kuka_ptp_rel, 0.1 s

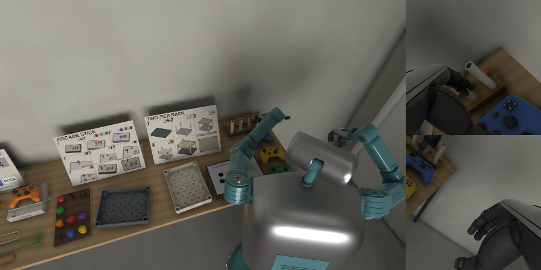R joints 56 51 -22 125 61 -98 29, 489 -258 213, 0 0 -100, 96 29 0, 42, tips 15 18 124, 21 75 125, 4 76 125. L joints 73 0 -46 65 7 -98 65, 665 90 118, -1 0 -100, -86 -51 0, 89, tips 15 6 125, 21 -99 125, 4 -99 125. Torso joints 239. Base. Camera -381 283 1207, 65 11 -75, 14 -99 -3

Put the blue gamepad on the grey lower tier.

L: PTP_REL {A1 -0.90, A2 -0.05, A3 -0.21, A4 -0.75, A5 -0.48, A6 1.38, A7 0.38}
L: GRIP(89.7)
